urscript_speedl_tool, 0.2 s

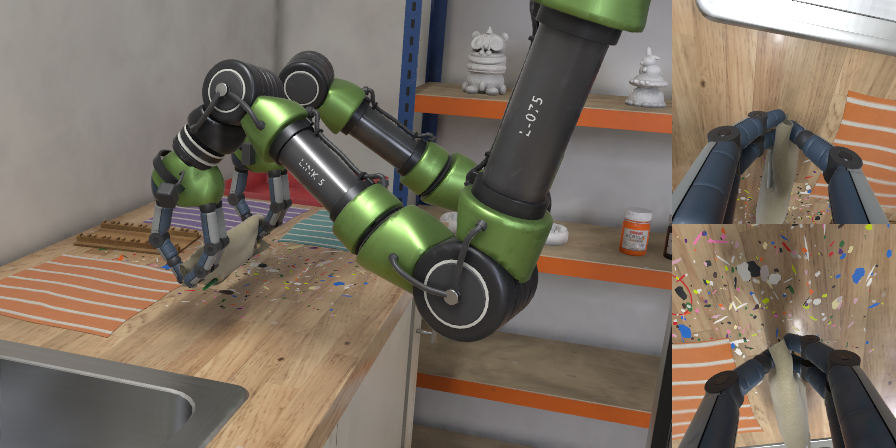R -103 326 1144, 0 100 0, 93 0 -37, 0, tips 0 -8 147, 12 7 147, -12 7 148. L -170 326 925, 0 100 0, -98 0 22, 0, tips 0 7 147, 12 -7 148, -12 -9 148. Base. Camera 1330, 1 27 96, 100 -5 0

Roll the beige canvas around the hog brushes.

speedl(in_tool([0.000, -0.015, -0.003, 0.00, 0.00, 0.00]), a=5) # right
rq_move(255) # right
set_thumb([0.000, 0.000, 0.000]) # right
set_index([0.000, 0.000, 0.000]) # right
set_middle([0.000, 0.000, 0.000]) # right
speedl(in_tool([-0.005, 0.017, -0.006, 0.00, 0.00, 0.00]), a=5) # left
rq_move(255) # left
set_thumb([0.000, 0.000, 0.000]) # left
set_index([0.000, 0.000, 0.000]) # left
set_middle([0.000, 0.000, 0.000]) # left
set_base([0.000, 0.000, 0.00])
